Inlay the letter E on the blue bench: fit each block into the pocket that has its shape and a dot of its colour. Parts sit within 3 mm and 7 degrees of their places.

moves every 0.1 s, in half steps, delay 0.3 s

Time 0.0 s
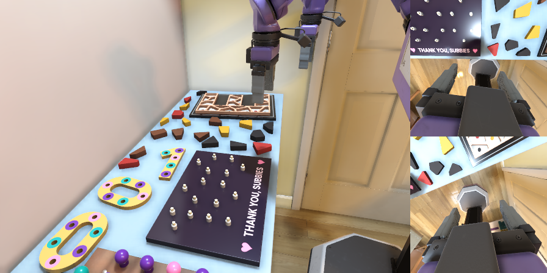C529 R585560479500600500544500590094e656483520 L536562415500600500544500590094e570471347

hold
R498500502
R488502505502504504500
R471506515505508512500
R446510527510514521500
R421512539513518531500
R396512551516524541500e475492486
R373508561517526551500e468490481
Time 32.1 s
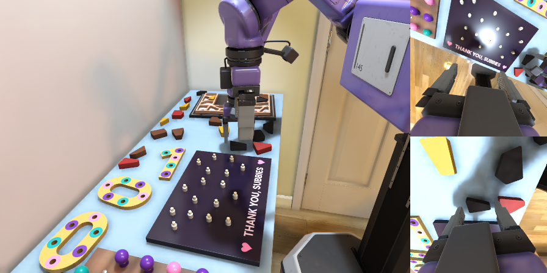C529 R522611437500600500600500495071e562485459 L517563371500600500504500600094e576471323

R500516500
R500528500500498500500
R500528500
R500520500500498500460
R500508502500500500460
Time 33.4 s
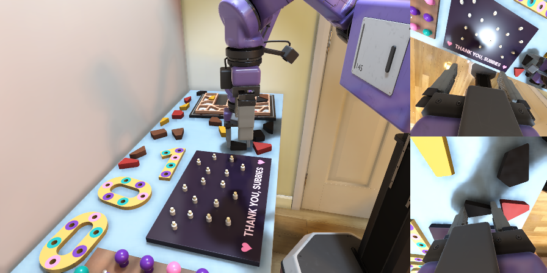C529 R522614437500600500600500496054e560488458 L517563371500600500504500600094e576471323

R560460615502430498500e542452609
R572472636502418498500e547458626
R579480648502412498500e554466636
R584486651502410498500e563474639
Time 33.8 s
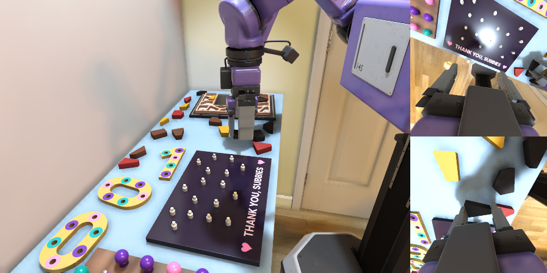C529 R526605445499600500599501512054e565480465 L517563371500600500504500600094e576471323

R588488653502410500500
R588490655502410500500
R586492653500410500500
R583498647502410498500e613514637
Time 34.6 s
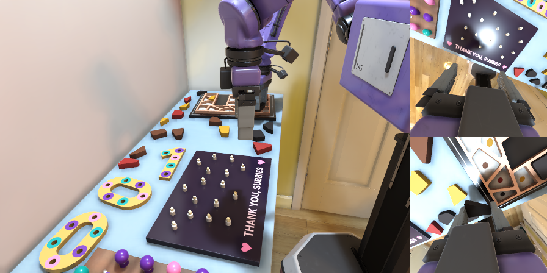C529 R551601492499600499546501589054e592474511 L517563371500600500504500600094e576471323

R517526529
R505516514502492500500
R503510506
hold
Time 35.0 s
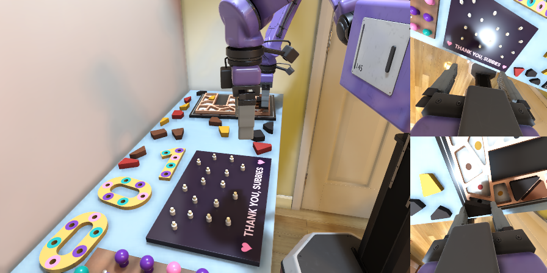C529 R557604502500600499522501598054e599478518 L517562371500600500504500600094e576471323

hold
hold
hold
R500502500
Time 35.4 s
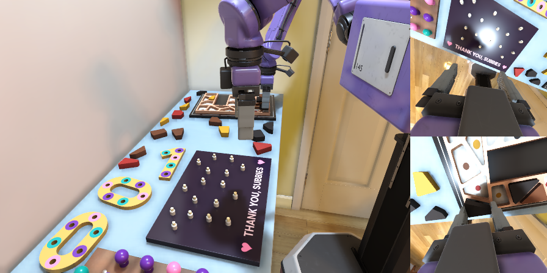C529 R558606503500600500520500598054e597479519 L517563371500600500504500600094e576471323

R500506500
R502510500
R500514502
R500514502e488510505
R500516500e489512507
R500516500e488510505
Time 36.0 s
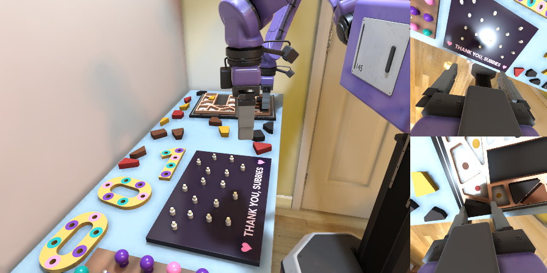C529 R558607503500600500520500598054e597479519 L517562371500600500504500600094e576471323

R502516500
hold
R500506500
hold
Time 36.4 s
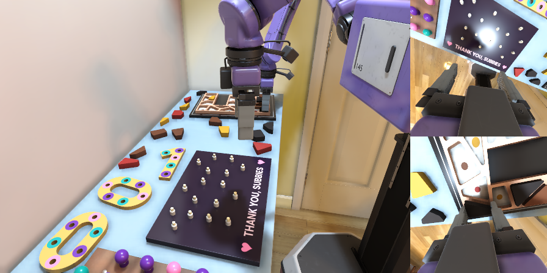C529 R558609503500600500520500598054e595480519 L517563371500600500504500600094e576471323

hold
hold
R500500500500500500510
R500500500500500500505
hold
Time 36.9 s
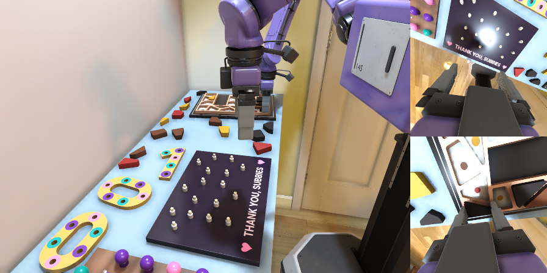C529 R558611503500600500520500598054e593481519 L517562371500600500504500600094e576471323

hold
R500490500
R500474500
R495460488500490500500
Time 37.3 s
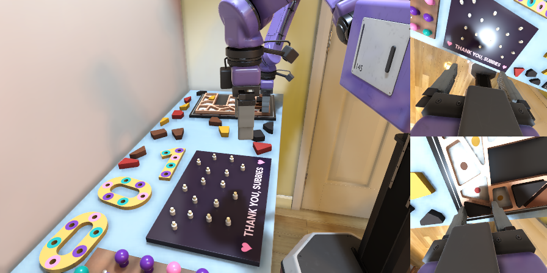C529 R558611503500600500520500598059e593481519 L517563371500600500504500600094e576471323

R487454465500472500500
R476458432500444500500e506496499
R461468395500418500500e474510496
R452478368500398500511e441520489
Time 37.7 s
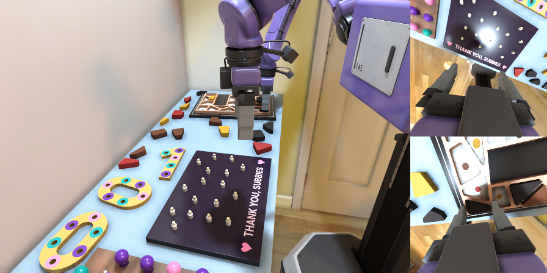C529 R557607503500600500518500598059e596480519 L517563371500600500504500600094e576471323

R451490350500386500500e413526476
R454496339500382500500e400528459
R459500333498380500500e393532445
R465502328498380500500e394534433
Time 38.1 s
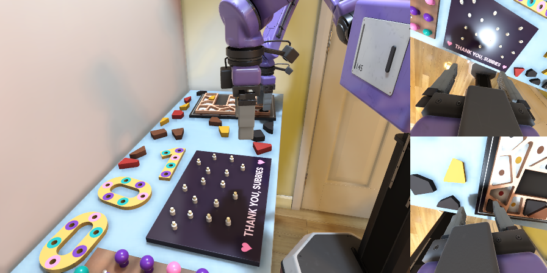C529 R552602488500600500477500597070e594480518 L517562371500600500504500600094e576471323

R470504326498380500500e397536423
R477508331498380500500e402540416
R484512339498380500500e410546416
R491520358496390498500
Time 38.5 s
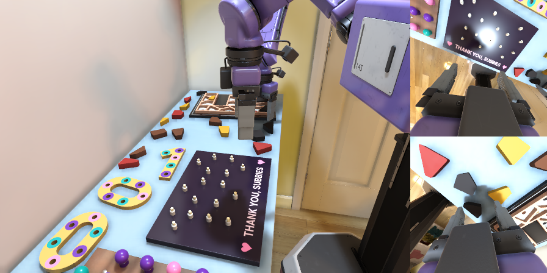C529 R545602460500600501420499560070e574485508 L517563371500600500504500600094e576471323

R496530386496408500500
R499536422496436500500
R500540456498462500500
R500536480
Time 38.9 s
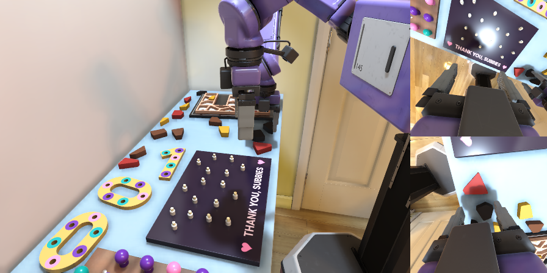C529 R543604440500600501401500511070e564490498 L517563371500600500504500600094e576471323

R499530492
R500520498
hold
hold
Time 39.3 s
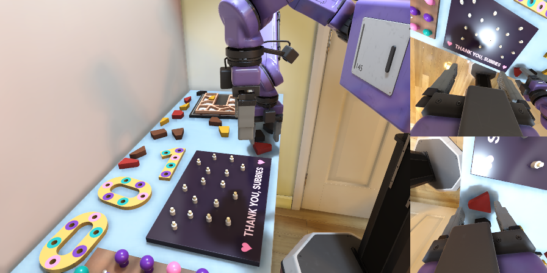C529 R543610433500600500401500489070e557496490 L517563371500600500504500600094e576471323

R500502500
hold
hold
R500514500
R500528500500502500500e490520495
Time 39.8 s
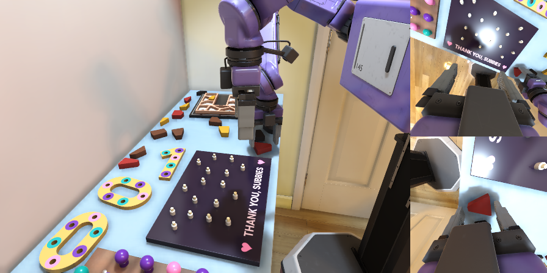C529 R542611433500600500401500489070e557497490 L517563371500600500504500600094e576471323

R500528502
R500520500500502500460
R498508500500502500460
R500504500500500500460
R500504500500500500490
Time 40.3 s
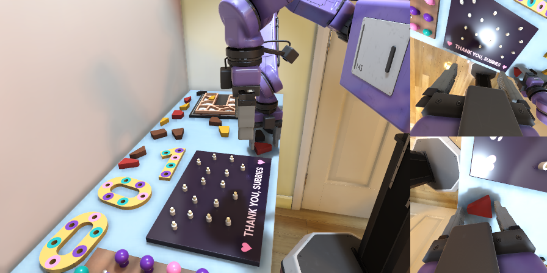C529 R542614433500600500401500489070e555499489 L517563371500600500504500600094e576471323

R500500500500500500490
R500480500500500500490
R500458504500504500500
R502442524500518500500
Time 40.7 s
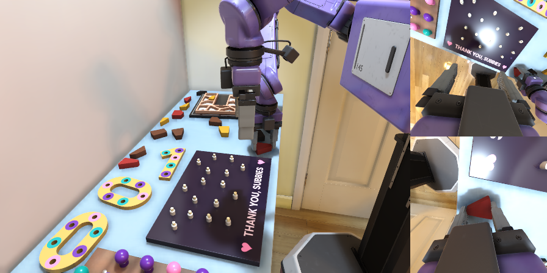C529 R542615433500600500401500490054e555499489 L517562371500600500504500600094e576471323

R505440552500540500500e545452550
R508450592500568500500e561450573
R509462626500592500500e576452588
R511472650500608500500e589456595
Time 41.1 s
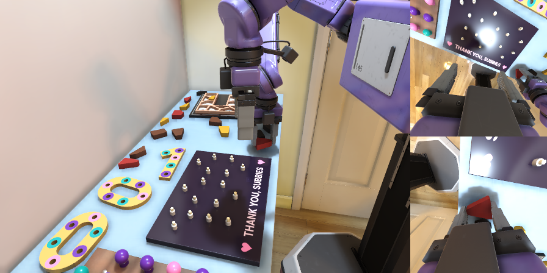C529 R542609434500600500400500494054e557496491 L517563371500600500504500600094e576472323

R514480661500616500500e597462594
R515484667502620498500e602470589
R515488669502620498500e606476581
R515490671502620498500e609480571
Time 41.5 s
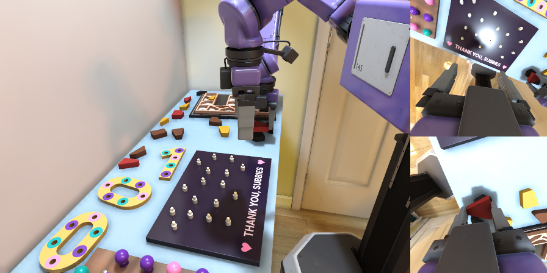C529 R543603452499600499408500539054e568489503 L517563371500600500504500600094e576471323

R515492669502620500500e605482557
R515498663502620500500
R513504651502616500500
R511514626502600500500
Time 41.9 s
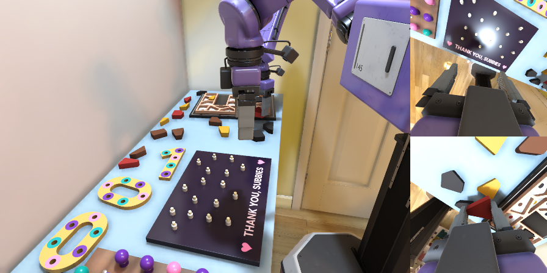C529 R545601477500600499447500585054e584485516 L517563371500600500504500600094e576471323

R509522598502580500500
R506526564502552500500e501506506
R503524536e493510507
Re493510507
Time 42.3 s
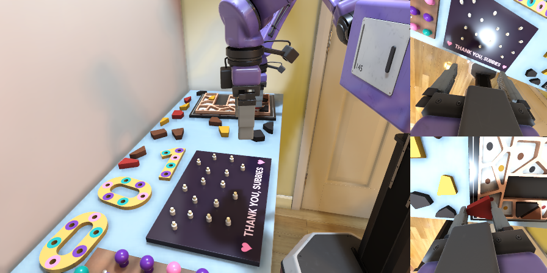C529 R548602499500600499503501600054e596483522 L517562371500600500504500600094e576472323

R501510506
R500504500500500500500
hold
hold
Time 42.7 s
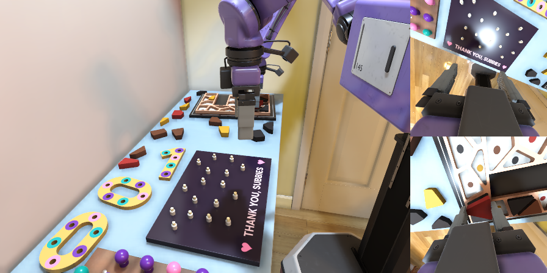C529 R548606505500600500520500598054e595483523 L517562371500600500504500600094e576471323

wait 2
R498504498
R498508498
R498512498
R498514498
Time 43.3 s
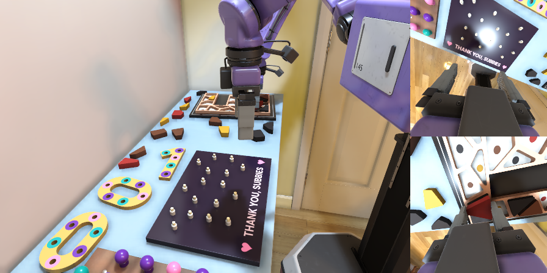C529 R548606505500600500519500598054e595484523 L517563371500600500504500600094e576471323

R500516498
R500516500
R500516500
R500514500
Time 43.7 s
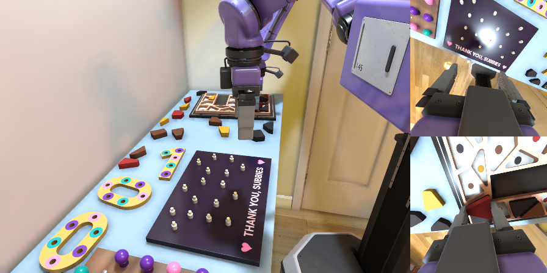C529 R548608505500600500519500598054e593485523 L517563371500600500504500600094e576471323

hold
hold
hold
hold
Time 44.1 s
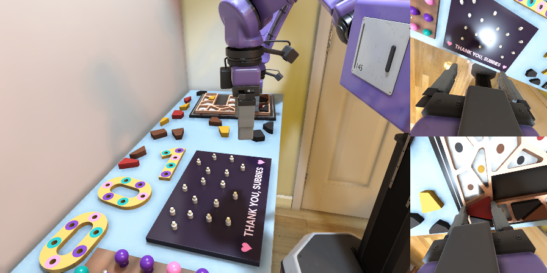C529 R548610505500600500519500598054e591486522 L517563371500600500504500600094e576471323

R500500500500500500510
R500500500500500500504
hold
hold
hold
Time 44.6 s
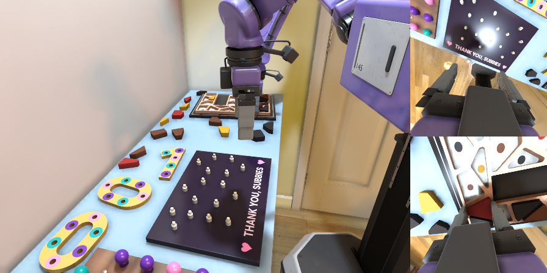C529 R548611505500600500519500598064e591486522 L517563371500600500504500600094e576471323

hold
hold
hold
R500490500
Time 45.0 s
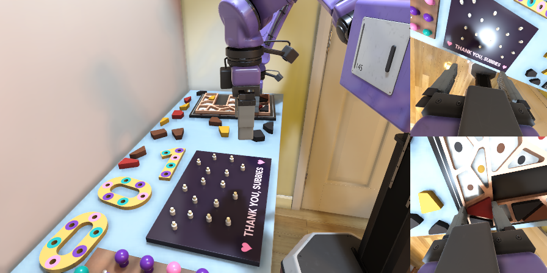C529 R548611505500600500519500598058e591486522 L517563371500600500504500600094e576471323

R500474500
R499460484500498500500
R496454458500492500500
R491460418500486500500e487476469
R485472379500478500500e458478452
R481484349500474500512e430484434
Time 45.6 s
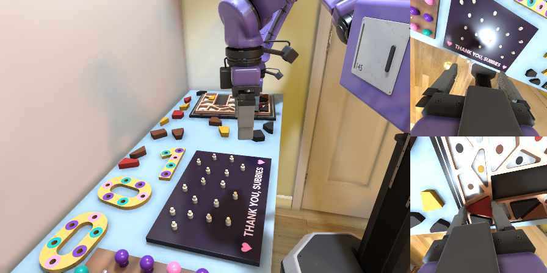C529 R548608504500600500519500598058e593484522 L517563371500600500504500600094e576471323

R479494329500472498500e410488416
R480502325500470498500e403494404
R483510329498470498500e405504400
R485520349498472500500e415512405
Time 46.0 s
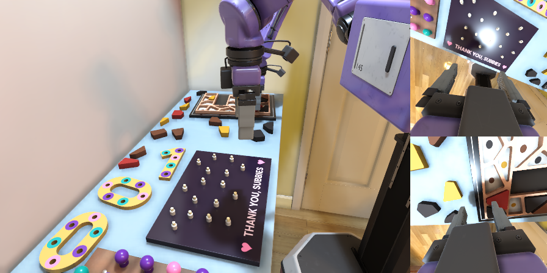C529 R546603490500600501510499599070e589480516 L517562371500600500504500600094e576471323

R489528376496478500500
R492536414496484500500
R496538450
R498536476
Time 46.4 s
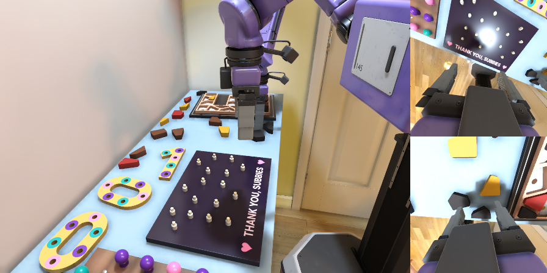C529 R542603465500600501495499600070e574480501 L517563371500600500504500600094e576471323

R499528492
R500520498
hold
hold
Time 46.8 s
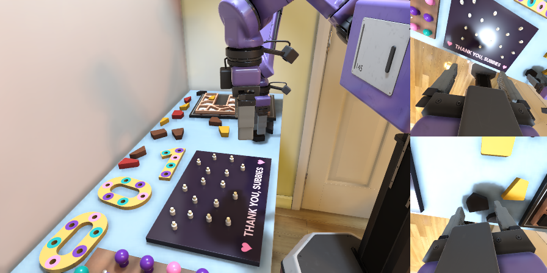C529 R541609454501600500488500599070e566483492 L517563371500600500504500600094e576471323

hold
R500500500
hold
hold
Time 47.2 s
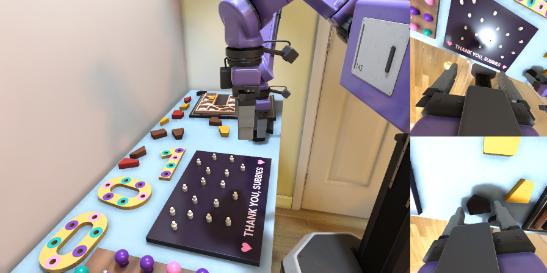C529 R541611454500600500488500599070e565484491 L517563371500600500504500600094e576471323

R500514500
R500526500
R500528500
R498520500500500500460
R498508500500500502460
R500502500500500500460
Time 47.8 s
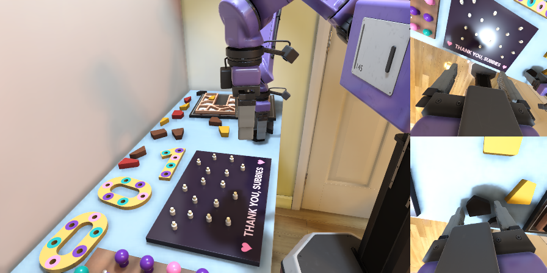C529 R541613454500600500488500599070e564485490 L517562371500600500504500600094e576471323

R500502500500500500490
R500498500500500500490
R500478500500500500490e513490515
R498456504500498500500e527478530
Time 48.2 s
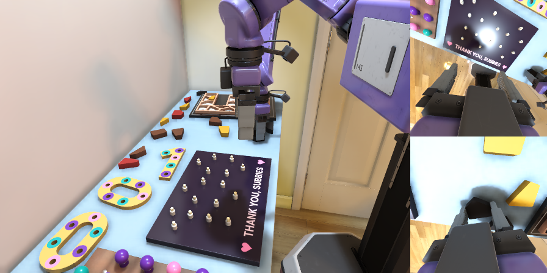C529 R541615454500600500488500599053e563486488 L517562371500600500504500600094e576471323

R492440521500490500500e541478557
R482438546500482500500e549484580
R467448583500468500500e558504605
R454460615500460500500e563522621
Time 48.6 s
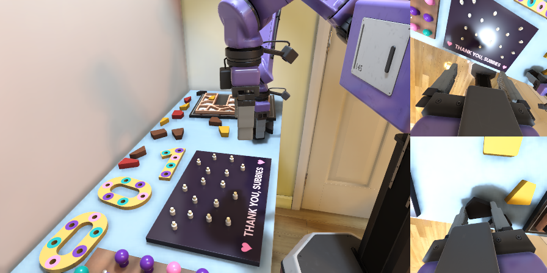C529 R541611454500600500488500599053e564485490 L517563371500600500504500600094e576471323

R446474639502452500500e565540627
R441482652502448500500
R440488658502446500500
R438492660502446500500
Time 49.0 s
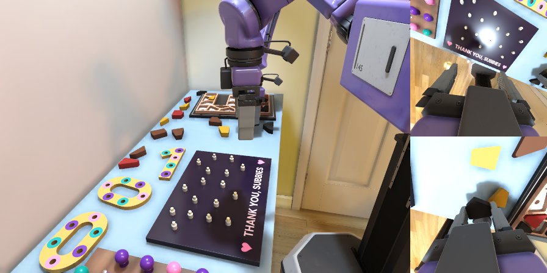C529 R536604466500600499472501596053e572484504 L517563371500600500504500600094e576471323

R438494662502448500500e549564578
R438494662502448500500
R438494662502448500500
R436494662502446502500
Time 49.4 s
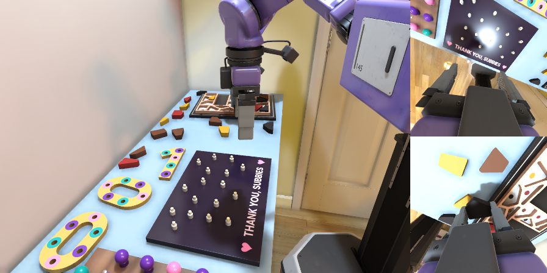C529 R526601492500600499444501583053e584494524 L517562371500600500504500600094e576471323

R436494662502446502500
R436492662502446502500e494556519
R436492662502448502500
R436494662502448502500
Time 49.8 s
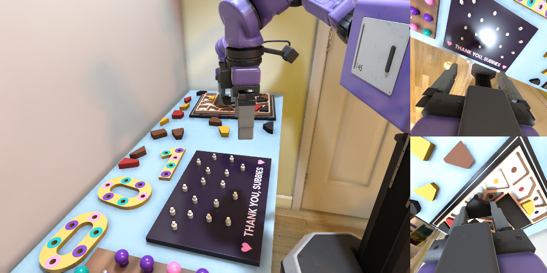C529 R518601513500600499426501567053e587501530 L517562371500600500504500600094e576471323

R439502654502448502500
R442510640502448502500
R454522613502454502500
R463530584502464502500
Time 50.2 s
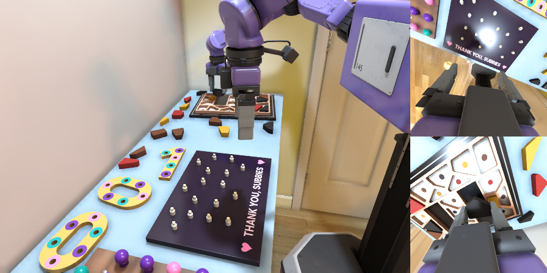C529 R508600538500600499410501545053e585509532 L517562371500600500504500600094e576471323

R476532550502476502500
R486528525
hold
hold
